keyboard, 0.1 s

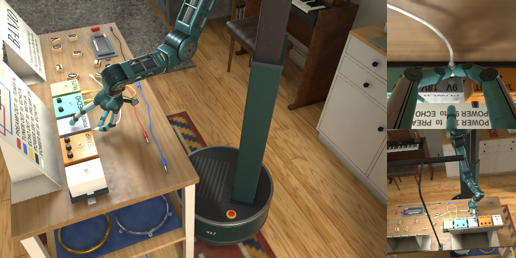R -323 800 881, -42 89 -18, -7 -23 -97, 59, tips 0 -8 148, 10 6 150, -81 47 148. Base. Camera 1668, 1 68 74, 100 -1 0

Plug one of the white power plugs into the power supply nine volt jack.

> a2 s1 z14
